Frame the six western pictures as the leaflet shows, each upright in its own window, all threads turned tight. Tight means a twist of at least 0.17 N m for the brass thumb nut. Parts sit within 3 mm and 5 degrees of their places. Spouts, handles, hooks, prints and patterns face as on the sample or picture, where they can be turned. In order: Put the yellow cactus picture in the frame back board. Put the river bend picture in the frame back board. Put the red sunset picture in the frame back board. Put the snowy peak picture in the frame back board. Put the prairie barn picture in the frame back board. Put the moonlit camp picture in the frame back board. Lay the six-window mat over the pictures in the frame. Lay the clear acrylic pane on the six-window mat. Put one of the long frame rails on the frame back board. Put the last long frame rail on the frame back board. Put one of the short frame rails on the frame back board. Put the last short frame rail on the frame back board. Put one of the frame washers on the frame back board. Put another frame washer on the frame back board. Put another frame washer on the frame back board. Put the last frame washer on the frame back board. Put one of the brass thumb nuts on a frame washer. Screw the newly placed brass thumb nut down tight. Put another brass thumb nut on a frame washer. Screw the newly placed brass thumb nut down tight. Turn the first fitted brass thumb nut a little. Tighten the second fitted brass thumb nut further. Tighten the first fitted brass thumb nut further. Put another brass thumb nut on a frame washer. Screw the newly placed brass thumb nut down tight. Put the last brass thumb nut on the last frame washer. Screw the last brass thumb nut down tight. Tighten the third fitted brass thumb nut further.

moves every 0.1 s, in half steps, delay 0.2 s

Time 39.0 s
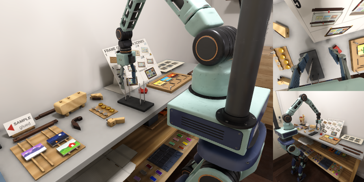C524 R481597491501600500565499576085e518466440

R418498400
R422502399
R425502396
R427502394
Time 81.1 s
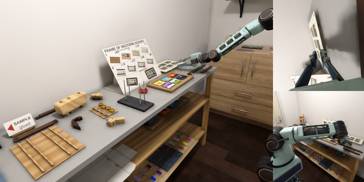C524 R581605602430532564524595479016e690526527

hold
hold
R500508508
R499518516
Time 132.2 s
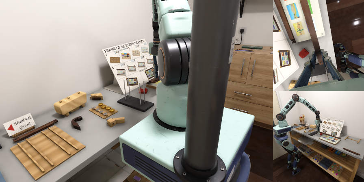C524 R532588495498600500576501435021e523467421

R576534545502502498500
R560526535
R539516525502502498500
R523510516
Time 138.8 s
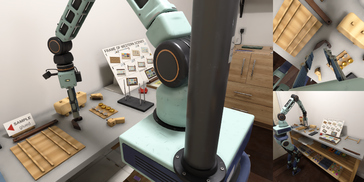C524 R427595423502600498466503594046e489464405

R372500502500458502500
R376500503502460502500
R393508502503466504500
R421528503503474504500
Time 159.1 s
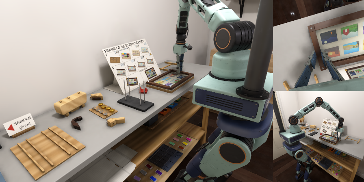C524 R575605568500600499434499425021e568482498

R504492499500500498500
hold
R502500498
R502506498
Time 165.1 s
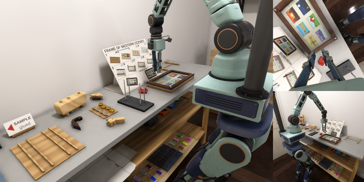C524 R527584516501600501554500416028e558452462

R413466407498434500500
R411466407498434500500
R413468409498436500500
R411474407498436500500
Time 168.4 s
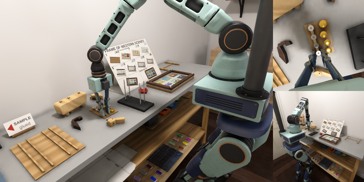C524 R457610444501600500570499571019e519478448

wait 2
R500488500
R501478504
R508472523
R515470546500498500500
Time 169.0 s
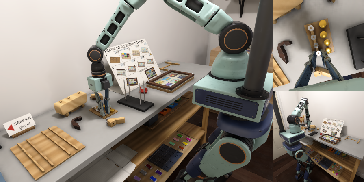C524 R457608444501600500570499571019e520476448

R522472571
R526474593
R531476606
R536474611500498500500
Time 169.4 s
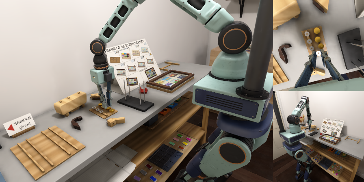C524 R460603453501600500570500572019e524473452

R547478607
R559484605500498498500
R568488599e550488547
R572492598502498500500e553488545
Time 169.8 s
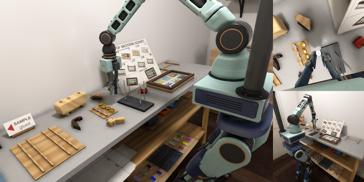C524 R469597477500600499569500572019e533470463

R575496596
R577500591500498500500
R579504591
R580508588500498498500
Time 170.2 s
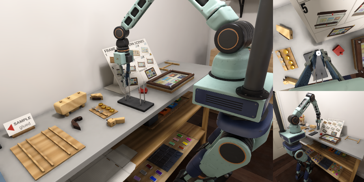C524 R484596498500600499568500573019e545468473

R577512583502498498500
R572512578502498500500
R559512564
R548512550
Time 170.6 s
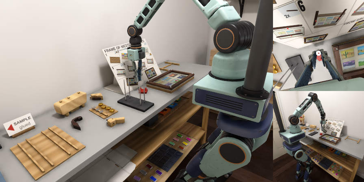C524 R501597517501600499567500574019e555468481

R533510532
R520506521
R510502508
R502500502500498500500
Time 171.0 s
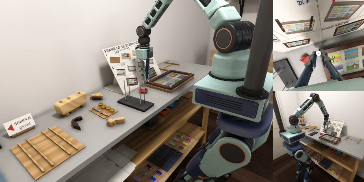C524 R512600528500600499566500575019e561470486

R500500500
hold
hold
R506502497
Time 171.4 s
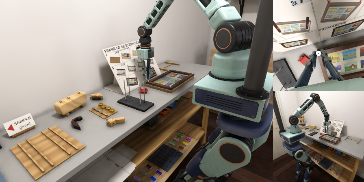C524 R513600530500600499566500575019e561470487

R509504492
R511504492
R509504494
R506504497
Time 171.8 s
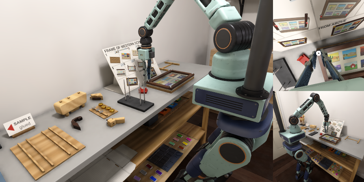C524 R515601528500600499566500575019e562470486

R502506498
R500508500
R500510500
R500510500
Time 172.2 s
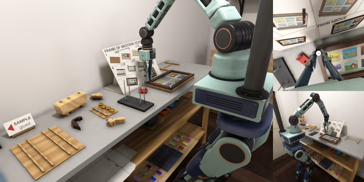C524 R516602528500600499566500575019e562470487

R500510500
hold
hold
hold
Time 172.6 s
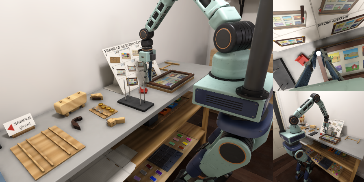C524 R516604528500600499566500575019e562471487

hold
R500500500500500500510
R500500500500500500509
hold
hold
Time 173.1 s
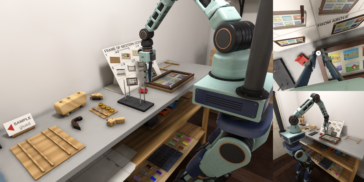C524 R516604528500600499566500575025e562471487

R500494500
R500482500
R490474488e506486491
R472472469
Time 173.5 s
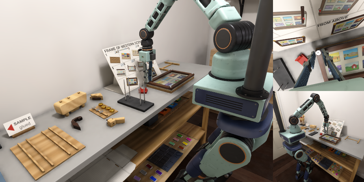C524 R516603528500600499566500575028e562471487

R449476449500502500500
R427482426
R414488413500502498500
R409490406
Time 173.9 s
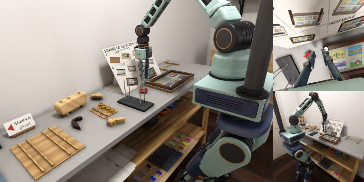C524 R508597520500600500566500575028e560467483

R409494406500502500500
R409498406500504502500
R408502404e447514465
R411506405498502500500
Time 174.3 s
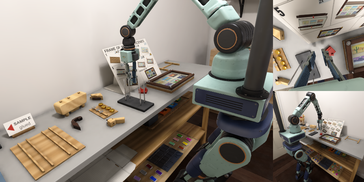C524 R486595497501600500568499573028e545466471

R416512404498502500500
R419516397
R427520394500502502500
R435522394
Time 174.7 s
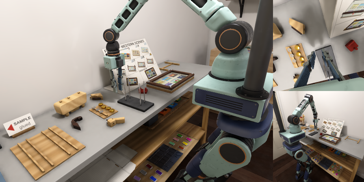C524 R469597479501600500569499572028e535470466

R445522405500502500500
R456522419
R469516443498502502500
R481510463
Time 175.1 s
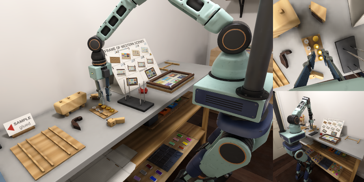C524 R455602457502600500570499572028e523476454

R490506480
hold
R498500500
R500500502500500500500
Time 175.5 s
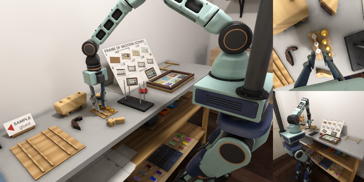C524 R452604449501600500570500571028e519478450

R500500500
R500506500
R500516500
R500526500
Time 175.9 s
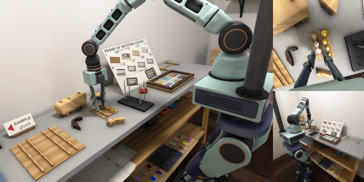C524 R451604449501600500570500571028e519479450

R498526500
R500520500
hold
R500502500
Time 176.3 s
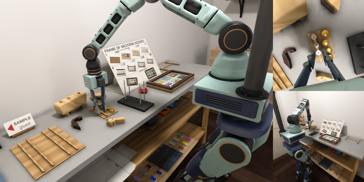C524 R451609450501600500570499571028e517481450

R500500500500500500472
hold
hold
hold
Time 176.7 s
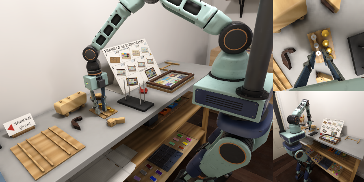C524 R451610450501600500570499571026e517482450

hold
hold
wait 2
R500488500
R504478501
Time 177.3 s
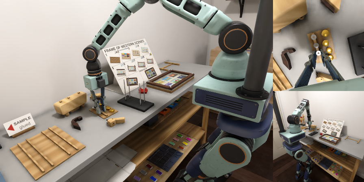C524 R451610450501600500570499571019e517482450

R522470510
R547470522e536460520
R572472533500498500500
R591474542
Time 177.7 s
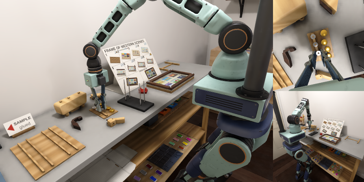C524 R453606450501600500570499571019e519478450

R606476545500498498500
R611478550500498498500
R607482559500498498500
R600486566
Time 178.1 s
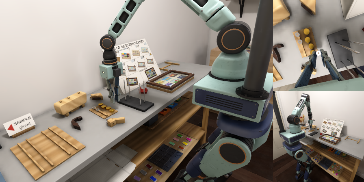C524 R472600459500600500569500572019e532466455

R601490570500498498500
R601494568
R602496566
R604500564500498498500e562484527
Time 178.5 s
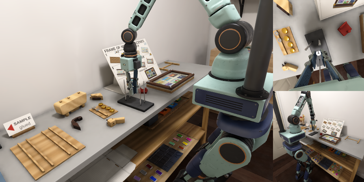C524 R496597472500600499568500573019e548457460

R606504563e560488527
R603506562e557490524
R601508558502498498500e553494522
R594510555e551498521
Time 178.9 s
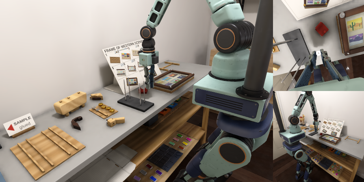C524 R519597486500600499567501574019e562453466

R578510546e540502519
R564510537500498500500e531502514
R541508525e518502511
R525508515e510504508
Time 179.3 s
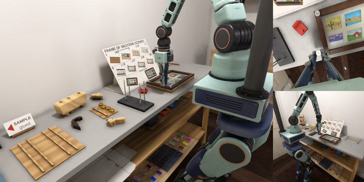C524 R540599499500600499567501575019e575453471

R511504506e503502504
hold
R500500500
hold
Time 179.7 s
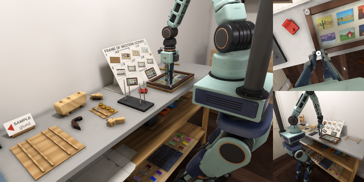C524 R545600502500600499566501575019e576453473

hold
R503502495
R507504493
R509504492
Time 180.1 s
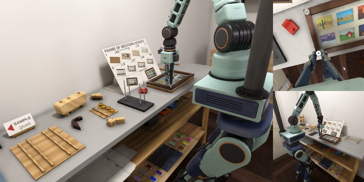C524 R545600501500600499566501575019e576453473

R509504492
hold
R502504500
R500508500
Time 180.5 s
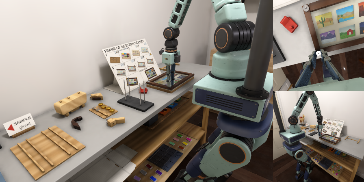C524 R547601500500600499566501575019e577453472

R500510500
R500510500
R500508500
hold
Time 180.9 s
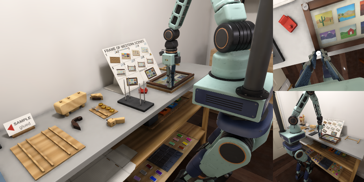C524 R547603500500600499566501575019e576454473

R500502500
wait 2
R500500500500500500510
R500500500500500500509
hold
